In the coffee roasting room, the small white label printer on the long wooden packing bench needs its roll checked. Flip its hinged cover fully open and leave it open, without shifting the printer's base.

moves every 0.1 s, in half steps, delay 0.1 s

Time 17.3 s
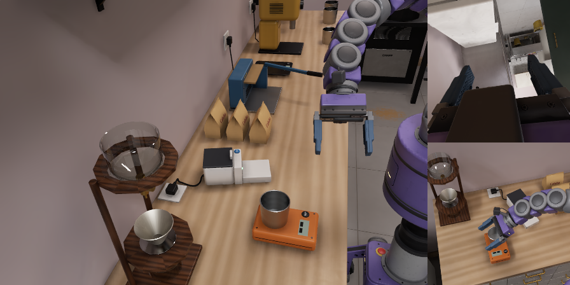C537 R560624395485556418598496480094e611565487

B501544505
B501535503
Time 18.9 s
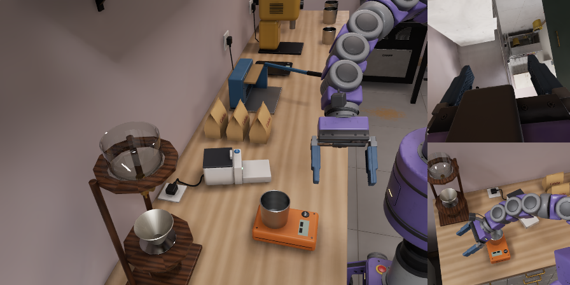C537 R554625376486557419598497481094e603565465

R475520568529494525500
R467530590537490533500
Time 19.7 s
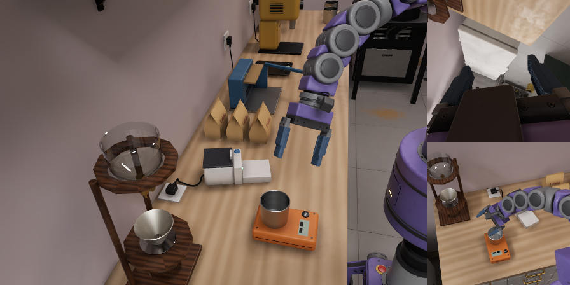C537 R538640414468582454589543514094e606558465

R462542602542474523500
R462544600541472519500
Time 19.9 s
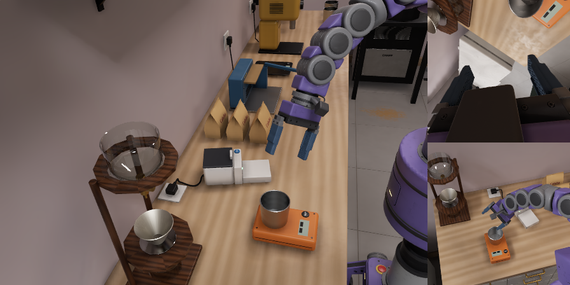C537 R534644426464586464583547530094e605559466

R462546602541470517500
R463548599538470515500
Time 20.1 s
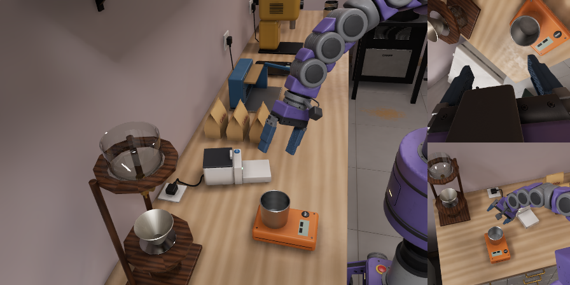C537 R529649436462588473576547546094e602560467

R467548598538470514500
R467548596536468510500e465534528
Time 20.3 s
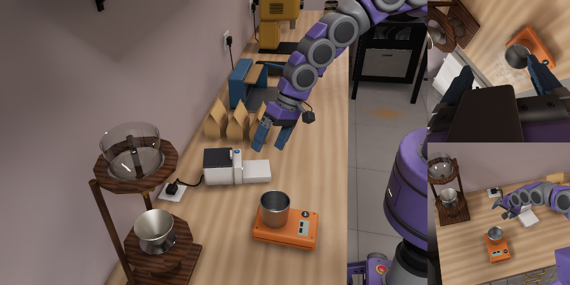C537 R525655447459589481567543560094e599563469

R466550594534466508500e462540535
R464550593534466508500e464542532
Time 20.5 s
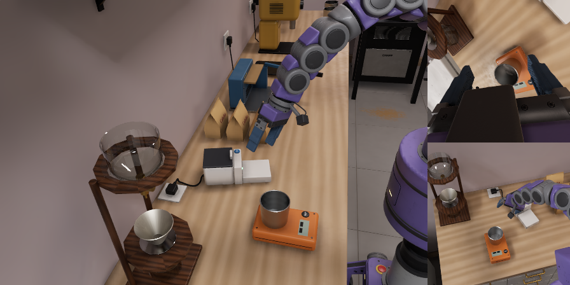C537 R521660458459590488558536573094e595567473

R466550592533466506500
R466552592531464505500
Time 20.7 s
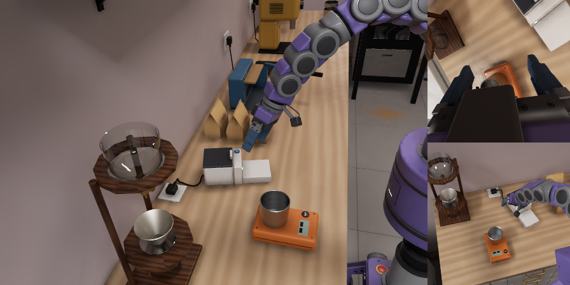C537 R516666468457590494546528584094e592571477

R465552590528462504500
R468554585526462503500
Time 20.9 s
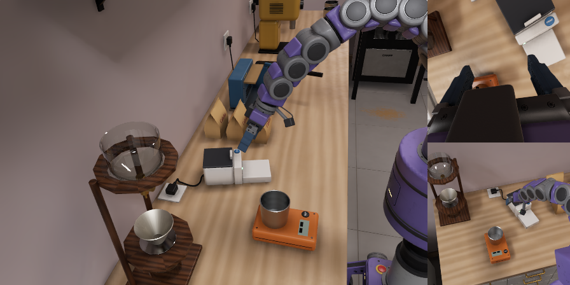C537 R512672478457590497533519592094e588577482

R468550581524466503500
R474544571520470502500
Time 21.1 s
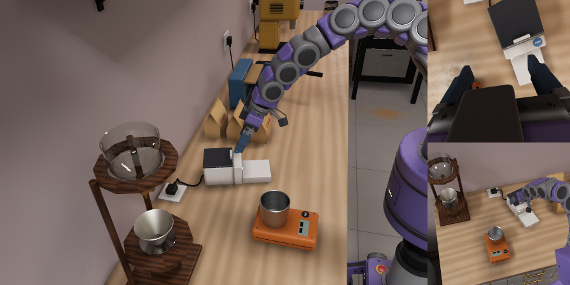C537 R508678488456590500520510597094e585583487

R481536554515476502500
R486524538511482501500
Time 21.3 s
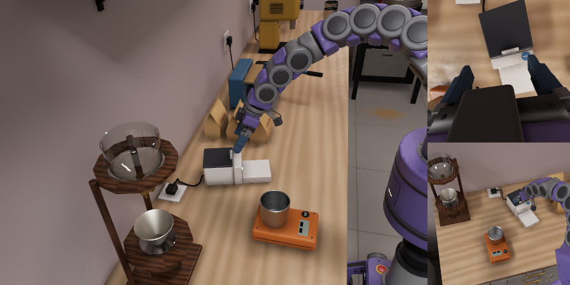C537 R505683495456590501509504599094e582589491

R494510521506490500500
hold
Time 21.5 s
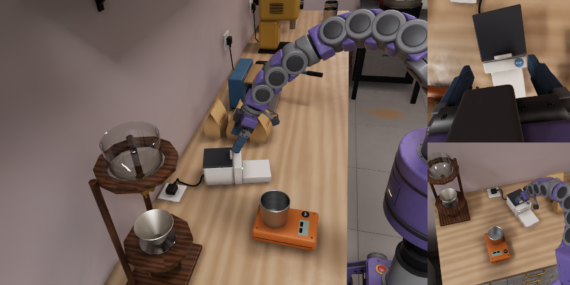C537 R504685499456590501503501600094e581593492

R504500499
hold
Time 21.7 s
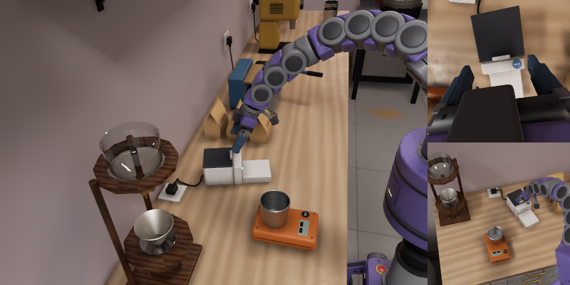C537 R504685499456590501503500600094e581594492

hold
hold
R504496499
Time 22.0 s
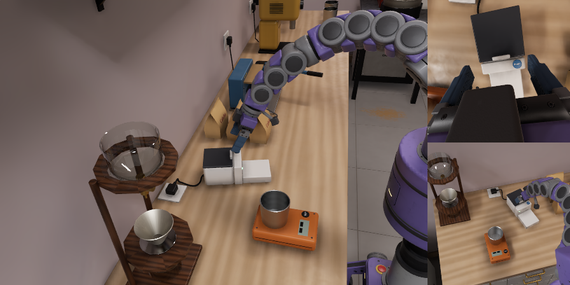C537 R504686499456590501503500600094e580594492

R506496498
hold
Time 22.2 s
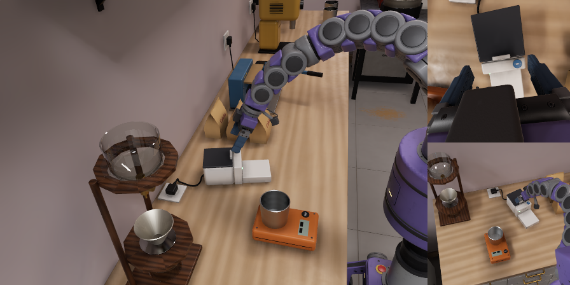C537 R504685499456590501503500600094e581594492

hold
hold
R496508501500500500460
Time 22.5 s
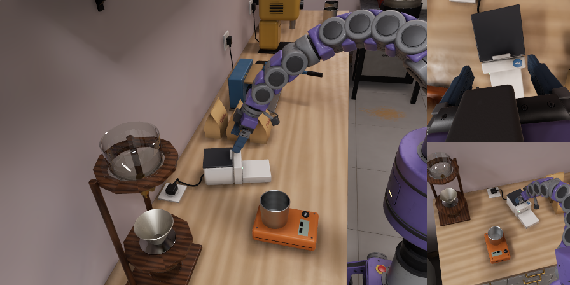C537 R504685499456590501503500600094e581594492

R490522503
R486534502
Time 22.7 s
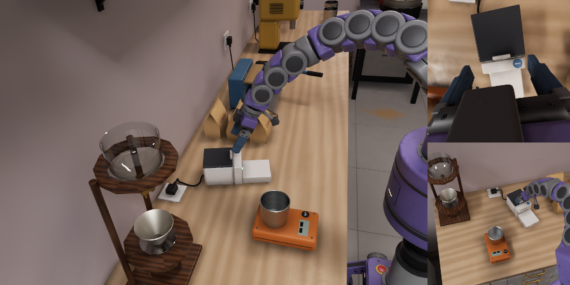C537 R504686499456590501503500600092e580594492

R484536503501502502500
R482534503
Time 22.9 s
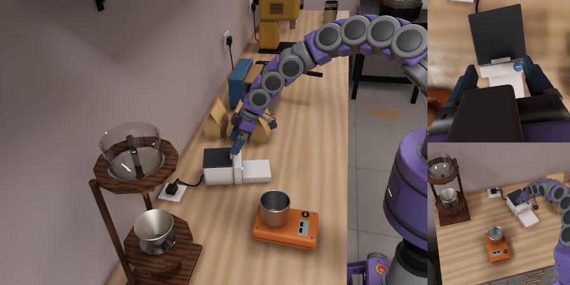C537 R502691499457590501503500600074e578598491

R485532505
R490526503
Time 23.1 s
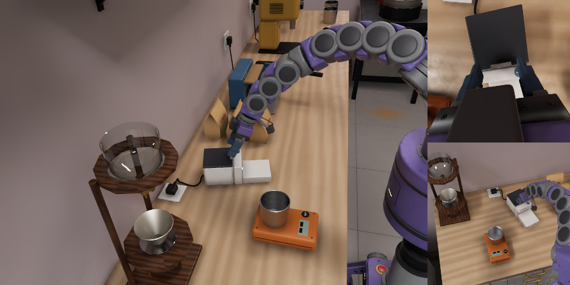C537 R500695499456590502504500600056e575602490

R496516501
R501506502
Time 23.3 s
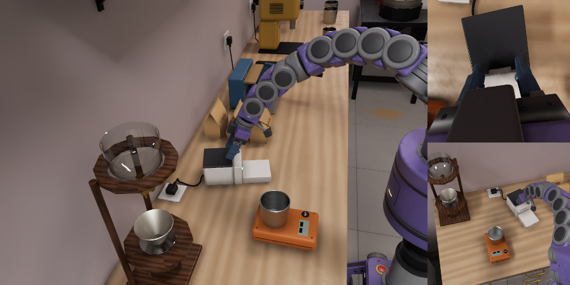C537 R498698500456590502504500600054e573605489

hold
hold
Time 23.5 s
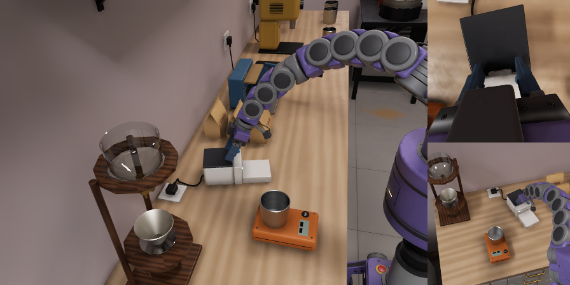C537 R498699500456590502504500600054e573606489

R504496501500500500484
hold
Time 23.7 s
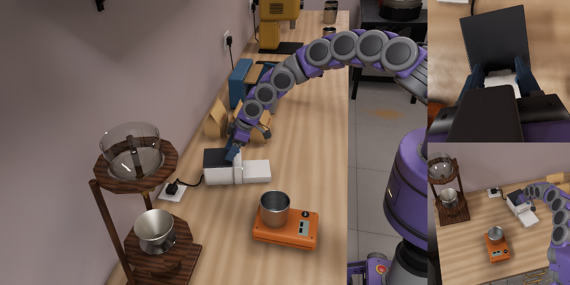C537 R498699500456590502504500600054e573606489

hold
hold
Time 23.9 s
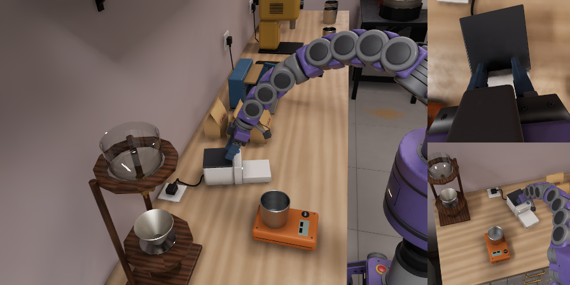C537 R498699500456590502504500600040e573606489

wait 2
R502492501
R500484500
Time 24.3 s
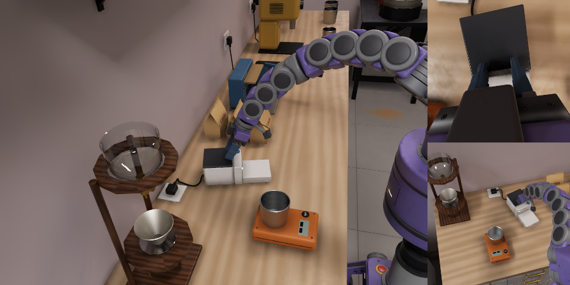C537 R498699500456590502504500600040e573606489

R498472501
R496464501501500502497
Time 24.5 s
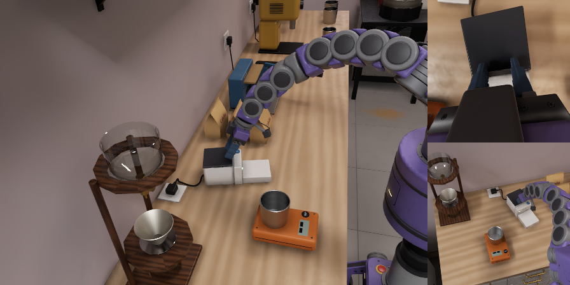C537 R498697500456590502504500600040e573605489

R490458501
R484450501
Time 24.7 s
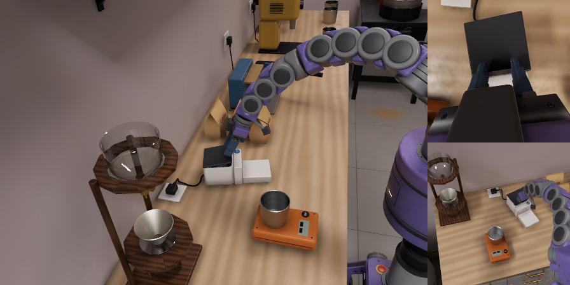C537 R497694500456590502504500600040e573603489

R476450503
R471454502499500502500
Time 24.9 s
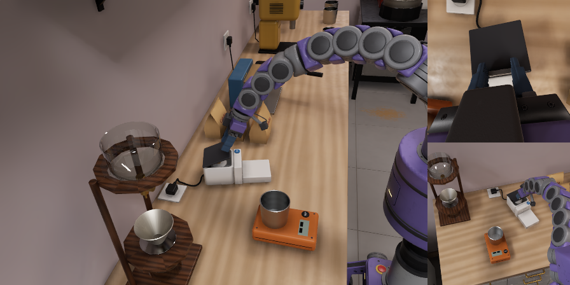C537 R495689500456590502504500600040e572601487

R463458503
R461464504
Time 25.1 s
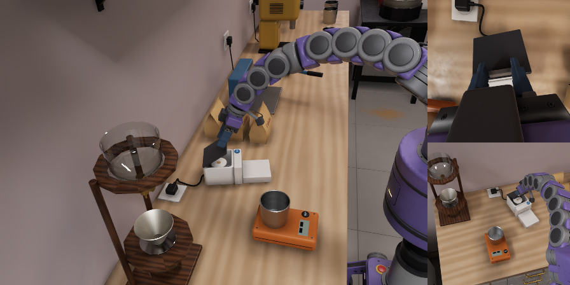C537 R491684500455590501504500600040e571599485

R457468503501500504500
R453474504
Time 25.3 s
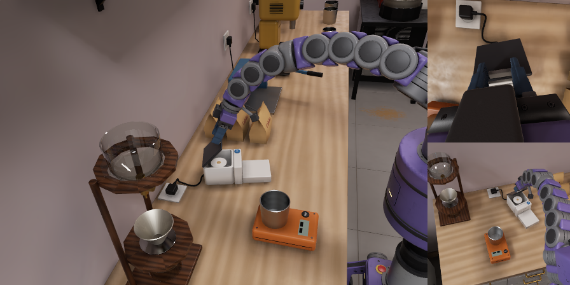C537 R486680500455589501504501600040e568599483

R449478505
R451488505
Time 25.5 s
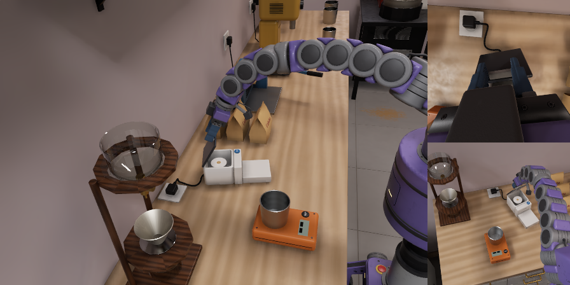C537 R481678501455589501504500600040e564601480

R449494505
R454500506501500504500
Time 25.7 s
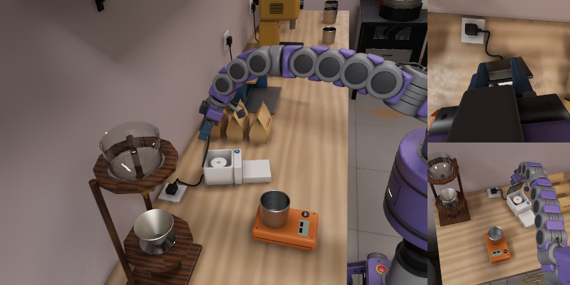C537 R475676501455589501504500600040e559605478

R459506504
R466508504
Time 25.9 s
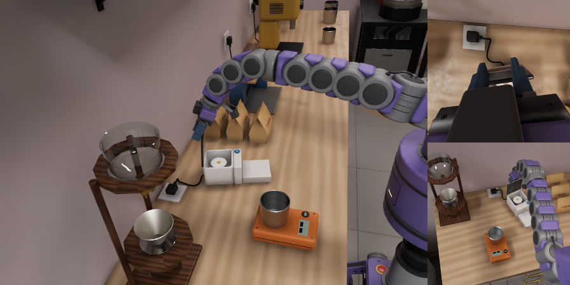C537 R470676501454589502504500600040e554610477

R474508504
R478510505
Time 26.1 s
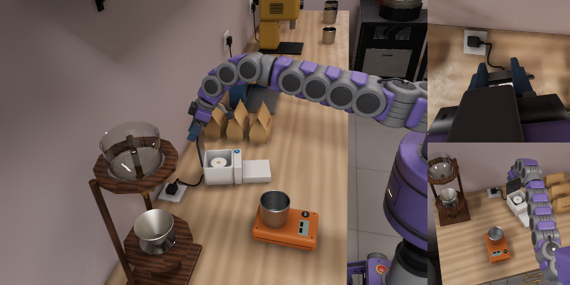C537 R466677501453588502504500600040e551616477

R485508505
R490506503
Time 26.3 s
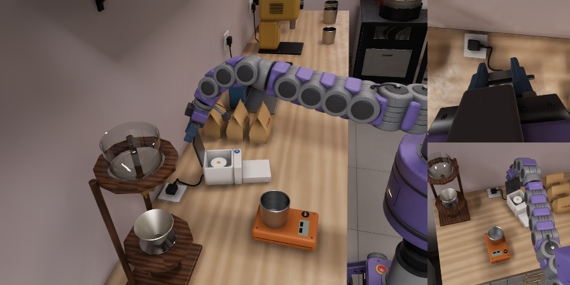C537 R463677501453588502504500600040e548620477

R495504504
R499504502
